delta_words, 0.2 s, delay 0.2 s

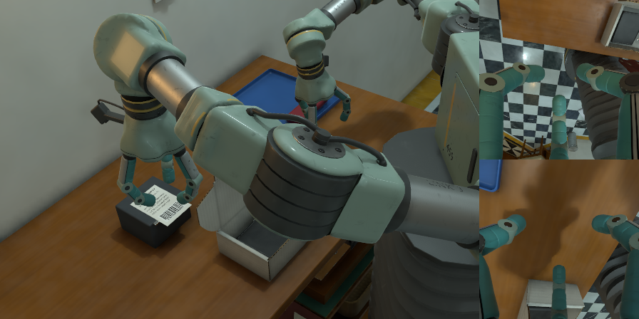R 126 856 1126, 18 98 4, 63 -8 -77, 81, tips 0 -49 146, 42 25 147, -42 24 146. L -157 581 627, 0 100 0, 0 0 100, 40, tips 0 31 145, 23 -13 144, -23 -13 144. Base. Camera 963, -6 65 76, 100 9 0

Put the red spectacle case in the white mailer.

R left 9 down 9 away 115 tipnear 2 ccw 7 tipleft 7t500500500i500500499m500500500 L right 0 open 12t500504502i506496502m494496502 B500500500
